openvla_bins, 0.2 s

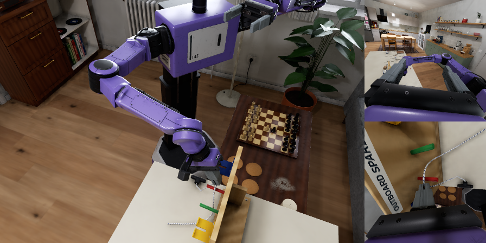R 109 183 776, 45 73 51, -81 9 59, 2. L 177 -305 750, -76 52 -40, -65 -54 54, 94. Camera 1716, 1 -68 -73

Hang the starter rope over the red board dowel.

129 130 129 128 128 128 1 128 128 128 128 128 128 255
